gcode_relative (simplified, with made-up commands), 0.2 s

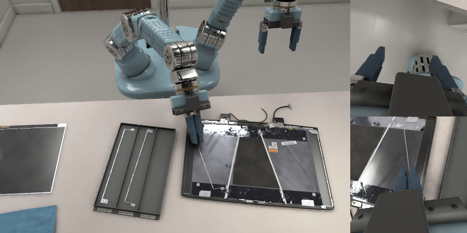R 737 21 23, 72 11 -68, 15 -99 0, 7. L 459 321 75, 25 0 -97, -1 -100 0, 90. Camera 1211 -85 716, -62 6 -78, 12 99 -1

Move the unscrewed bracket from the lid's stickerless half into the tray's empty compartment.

T1 G91 G1 X0.0 Y0.0 Z-0.9 A0.0 B0.0 C0.0 S8.3
